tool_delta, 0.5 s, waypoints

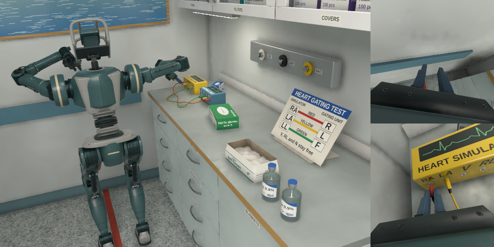R -77 666 2388, 64 71 30, 33 10 -94, 10. L -775 499 2260, 5 68 73, 100 0 -7, 28. Base. Camera 722, -2 39 92, 100 6 0

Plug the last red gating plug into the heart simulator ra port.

R503499503501500499490 L500500501499499501500 B499500500
